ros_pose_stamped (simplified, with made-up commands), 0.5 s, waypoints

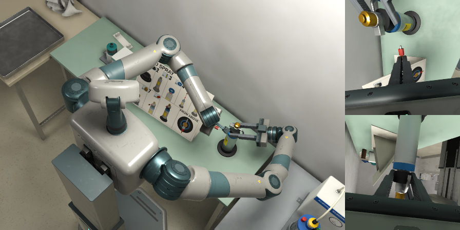R 583 -211 196, -43 84 -34, -89 -45 0, 46. L 531 -120 200, 40 9 -91, -89 -20 -41, 3. Base. Camera -309 -488 1761, 41 30 -86, 67 -74 7
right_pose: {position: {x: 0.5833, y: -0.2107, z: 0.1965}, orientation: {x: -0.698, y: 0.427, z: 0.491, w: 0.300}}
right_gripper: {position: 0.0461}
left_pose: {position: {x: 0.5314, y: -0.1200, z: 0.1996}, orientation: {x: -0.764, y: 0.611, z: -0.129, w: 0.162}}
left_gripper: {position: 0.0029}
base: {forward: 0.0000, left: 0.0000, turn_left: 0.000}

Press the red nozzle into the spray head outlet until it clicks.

right_pose: {position: {x: 0.5832, y: -0.2107, z: 0.1965}, orientation: {x: -0.698, y: 0.427, z: 0.491, w: 0.299}}
right_gripper: {position: 0.0332}
left_pose: {position: {x: 0.5642, y: -0.1329, z: 0.2332}, orientation: {x: -0.752, y: 0.606, z: -0.163, w: 0.201}}
left_gripper: {position: 0.0000}
